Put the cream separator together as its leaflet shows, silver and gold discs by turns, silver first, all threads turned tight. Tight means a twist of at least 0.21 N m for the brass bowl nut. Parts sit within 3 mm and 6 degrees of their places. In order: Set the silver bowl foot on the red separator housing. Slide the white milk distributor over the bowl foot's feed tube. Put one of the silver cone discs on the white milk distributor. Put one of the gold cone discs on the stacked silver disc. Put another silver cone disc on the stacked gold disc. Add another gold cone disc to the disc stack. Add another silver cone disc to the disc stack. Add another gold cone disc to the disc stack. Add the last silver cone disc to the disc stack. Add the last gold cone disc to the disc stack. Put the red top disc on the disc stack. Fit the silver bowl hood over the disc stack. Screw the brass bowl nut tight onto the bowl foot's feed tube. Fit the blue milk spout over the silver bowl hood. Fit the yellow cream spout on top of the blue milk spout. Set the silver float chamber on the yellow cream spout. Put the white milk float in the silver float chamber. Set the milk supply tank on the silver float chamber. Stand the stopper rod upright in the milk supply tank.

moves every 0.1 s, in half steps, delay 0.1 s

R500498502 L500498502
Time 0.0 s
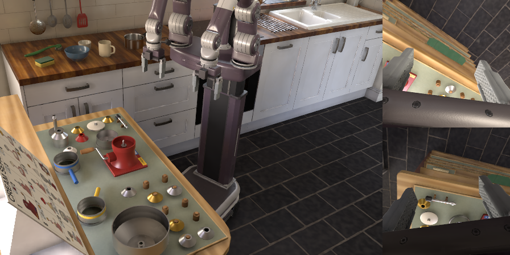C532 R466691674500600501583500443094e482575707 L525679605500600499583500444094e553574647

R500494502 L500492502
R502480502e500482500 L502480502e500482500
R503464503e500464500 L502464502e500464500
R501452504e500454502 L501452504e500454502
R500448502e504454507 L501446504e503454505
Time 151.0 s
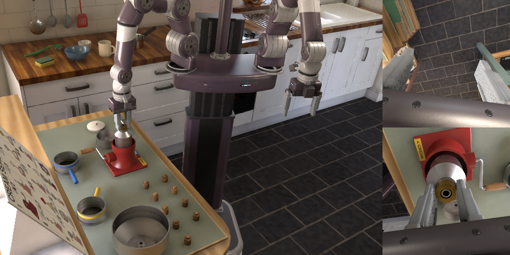C532 R445705572500600500417500444042e460580586 L605662545500600499599500513094e597558596

hold
hold
hold
R500484502
R496468501500498500540
R476452493500500500540
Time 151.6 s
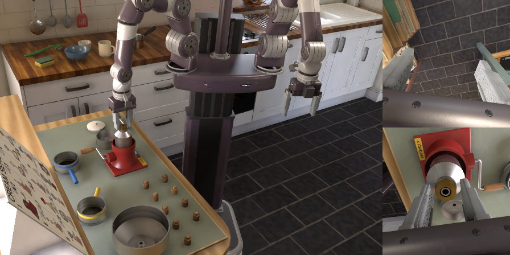C532 R445702572500600500418500443042e461579587 L605662545500600499599500513094e597558596

R451444484500502500540
R422464472500502500522
R402494462502502500500
R393520458
R390534456500504500500
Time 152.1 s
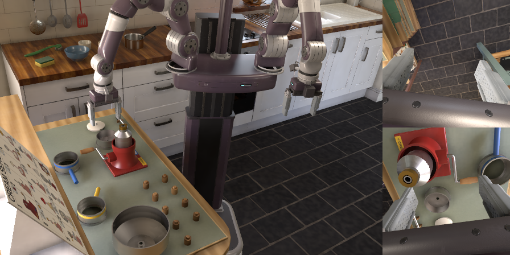C532 R427695565501600500417501444094e458577588 L605662545500600499599500513094e597558596

R397544459498504502500
R404548464
R416546469498502502500
R429542473
R446534479498502502500
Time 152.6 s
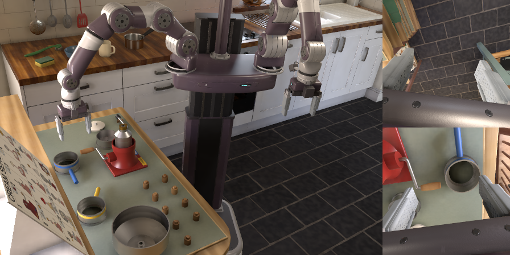C532 R400707555501600500416501446094e441597581 L605662545500600499599500513094e598558596

R464526487
R482514494
hold
hold
hold
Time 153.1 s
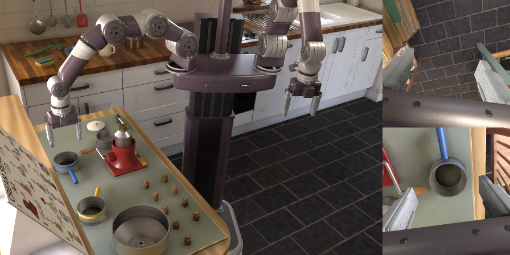C532 R394712552500600500415500447094e437607580 L605662545500600499599500513094e598558596

hold
hold
R500528502
R500558502
R502578502
R503586503
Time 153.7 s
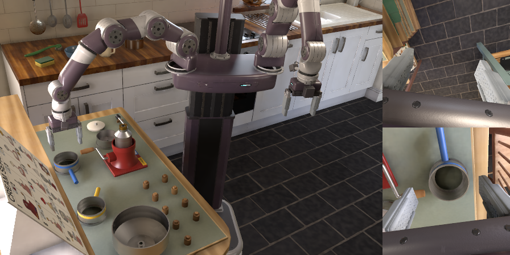C532 R394718552500600500415500447094e435612579 L605662545500600499599500513094e597558596

R501584504
R499576506498502502500
R497556513
R492534518
R493514516
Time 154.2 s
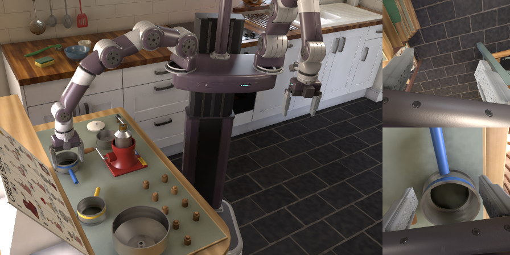C532 R393739553500600500415500448094e433630578 L605662545500600499599500513094e598558596

hold
R502498502
R502498502500500500460
R502498502500500500460
R500498502500500500460
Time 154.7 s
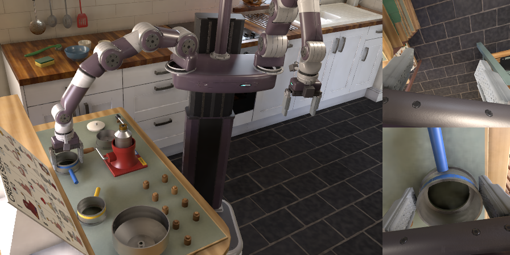C532 R392741555500600500415500447092e432632579 L605662545500600499599500513094e598558596

R500498502500500500490
R502498502500500500490
R502498502500500500490
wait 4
R502484502
R500472502
R495476497
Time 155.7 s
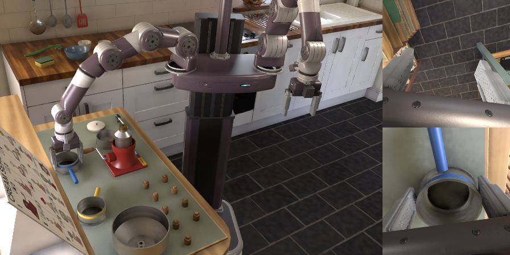C532 R392740555500600500415500447091e433631579 L605662545500600499599500513094e598558596

R493482495500498500500
R495452497500486500500
R501410504500470500500
R514394519500440500500
R526398533502414500500
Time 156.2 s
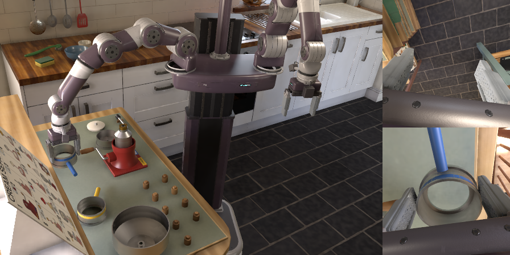C532 R391728554500600500421499438091e433621580 L604662545500600499599500513094e598558596

R532412542502402500500
R533428546502400500500
R533442546502398500500
R533450548504398499500
R535456550504398499500
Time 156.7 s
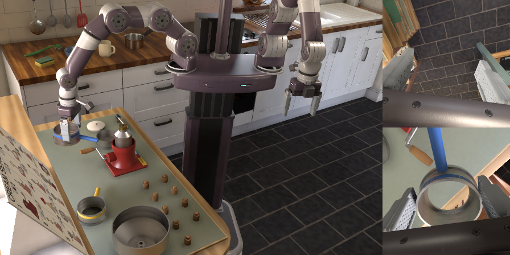C532 R398707564499600499496499400091e439597586 L605662545500600499599500513094e597558596

R538458551502398500500
R540462553502396498500
R541466555502398500500
R541470559502398500500
R542474560502398500500
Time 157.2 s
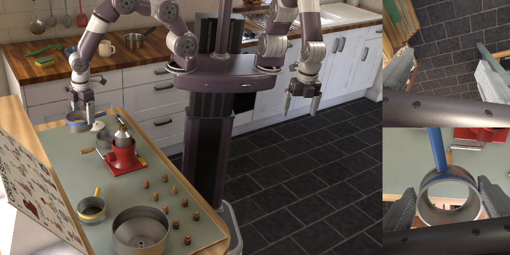C532 R407697576499600499579500439091e446584595 L605662545500600499599500513094e597558596

R547476564502398500500
R550478569502400500500
R553482572502410500500
R553488572502420500500
R546492560502442500500
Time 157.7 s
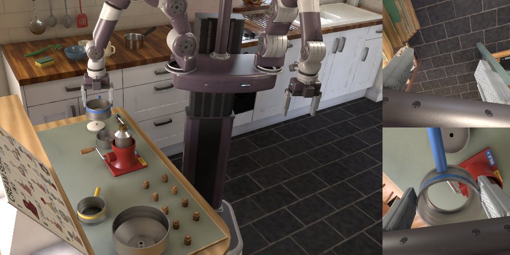C532 R419691593500600499597500525091e454574605 L605662545500600499599500513094e597558596

R534496544502464500500
R520498524502482500500
hold
hold
hold
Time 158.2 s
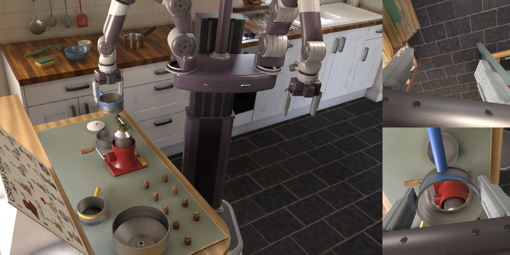C532 R426690603500600500585500553091e457571610 L605662545500600499599500513094e597558596

B501500500
B508504500
B521510500
B535517500
B544521501
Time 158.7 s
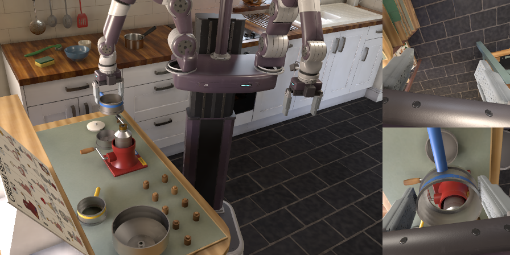C532 R428691601501600499585500553091e460571606 L606661543501600499599500513094e600558592

B547522501
B542520501
B531515500
B516507500
hold
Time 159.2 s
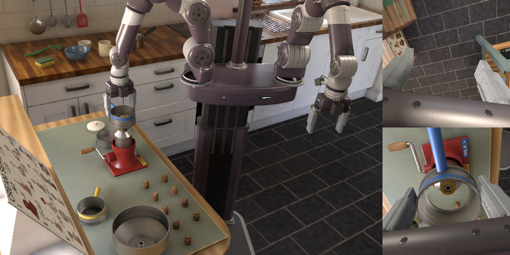C532 R443690576500600501585500553091e473571586 L622663519500600500599500513094e613558572

hold
hold
hold
hold
R507496494
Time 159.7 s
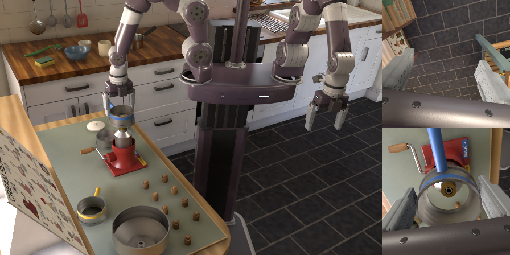C532 R441691578500600500585500553091e473571585 L620662522500600499599500513094e613558571

hold
hold
hold
hold
hold
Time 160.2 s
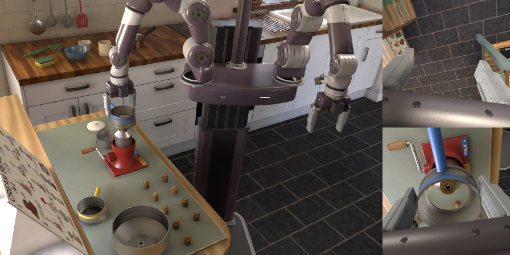C532 R442690577500600500585500553091e473571585 L621662521500600499599500513094e613558571

hold
hold
R502502502
R502526502500498500500
R502550500500494500500
